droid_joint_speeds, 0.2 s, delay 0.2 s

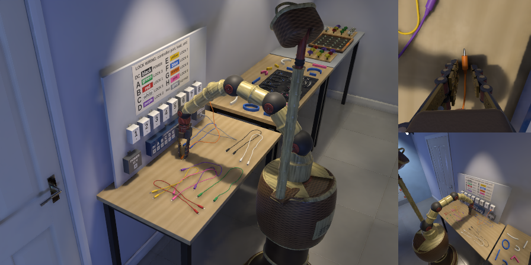R joints -11 43 28 64 8 47 -113, 709 167 23, -5 10 -99, 88 48 0, 25. Torso joints 239. Base. Camera -832 1452 1453, 62 -57 -54, -67 -74 1

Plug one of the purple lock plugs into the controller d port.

[0.00, 0.00, 0.00, 0.00, 0.00, 0.00, 0.00, 1.00, 0.000, 0.000, 0.000, 0.00]
